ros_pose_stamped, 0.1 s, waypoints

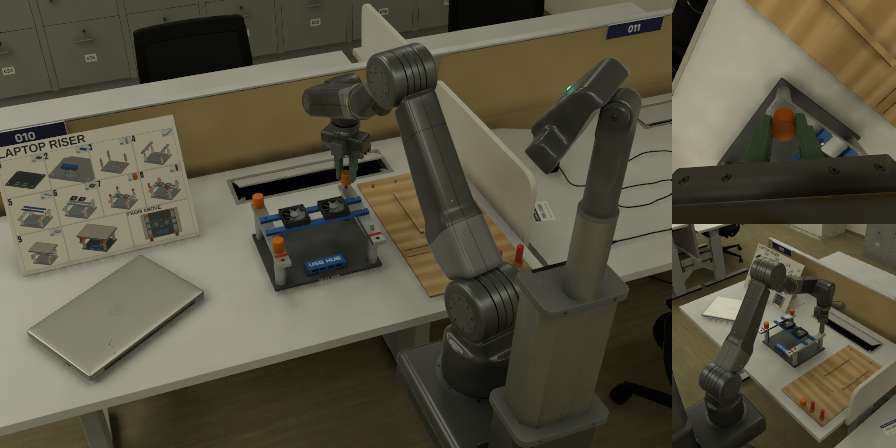R 662 56 141, 0 0 -100, -74 -67 0, 24. Base. Camera -843 581 1213, 75 -25 -61, -33 -94 -2
pose: {position: {x: 0.6624, y: 0.0557, z: 0.1407}, orientation: {x: 0.913, y: -0.408, z: 0.000, w: 0.001}}
gripper: {position: 0.0242}
base: {forward: 0.0000, left: 0.0000, turn_left: 0.000}

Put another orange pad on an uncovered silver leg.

pose: {position: {x: 0.6624, y: 0.0562, z: 0.1339}, orientation: {x: 0.913, y: -0.408, z: 0.000, w: -0.002}}
gripper: {position: 0.0143}
base: {forward: 0.0001, left: 0.0000, turn_left: 0.000}
